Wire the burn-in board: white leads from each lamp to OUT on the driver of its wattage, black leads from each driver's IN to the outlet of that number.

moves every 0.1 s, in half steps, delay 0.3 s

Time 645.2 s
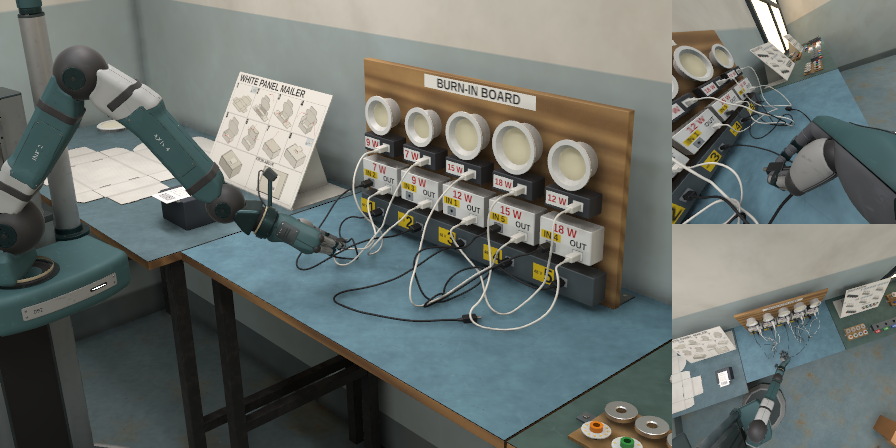C522 R496678658565548559555522420004t516533625i516558626m507545563e382587651

R600498548499492502500m500501499
R593502547500492500500t502520493
R585504542501494498500
R575506539501496498500
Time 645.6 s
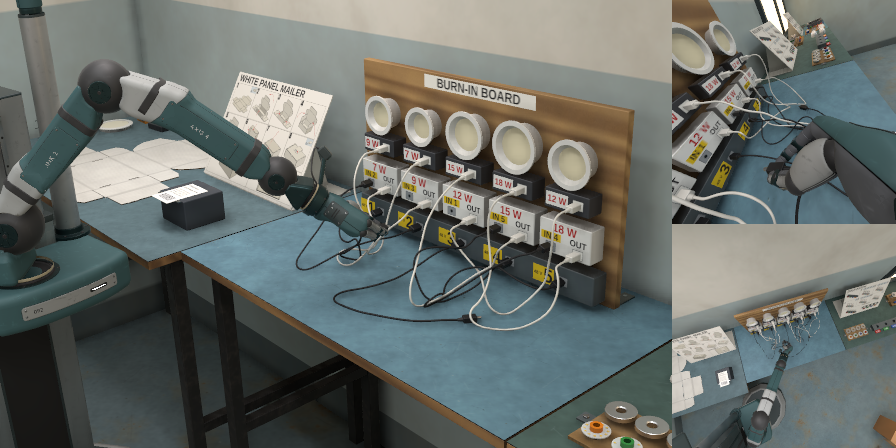C522 R517674663559553561553531421003t516533625i516558626m507545563e393595653

R567506533501496498500
R559508526501496498500
R549506523
R538504518501498498500
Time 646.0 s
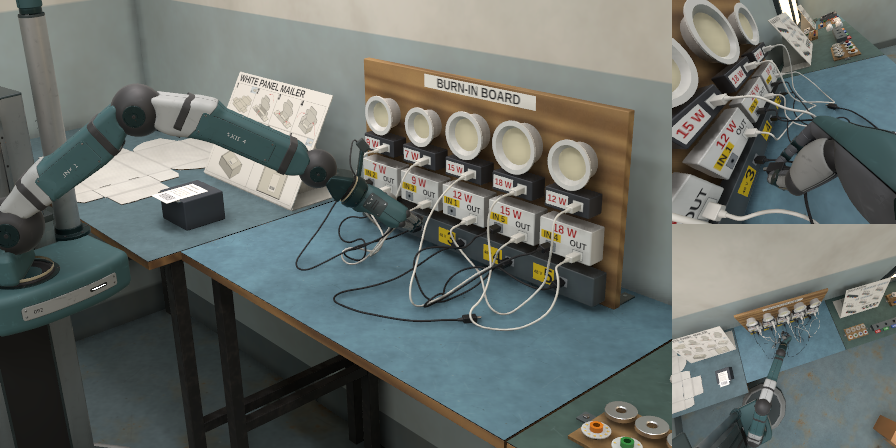C522 R533674672556554563556531423003t516533625i516558626m507545562e405608656

R526502516501498498500
R514500509
Rt502515495i503485494
Rt501510497i502489496
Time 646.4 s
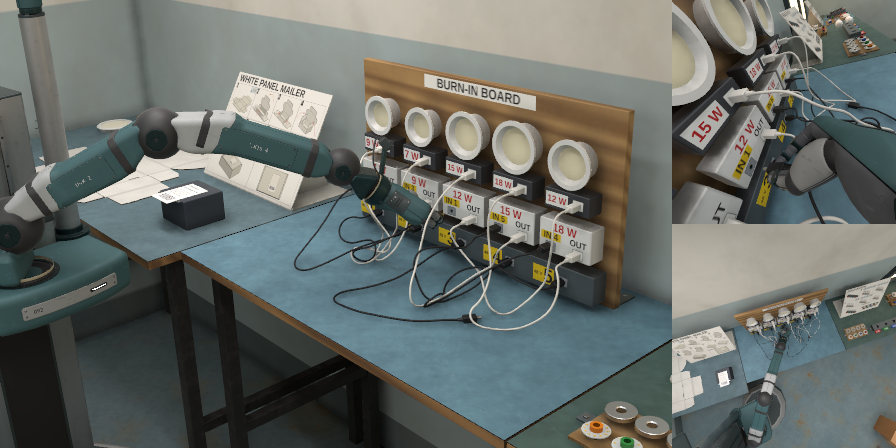C522 R545676678555553565558532425003t516533625i516558626m507546562e412619658

hold
hold
hold
hold
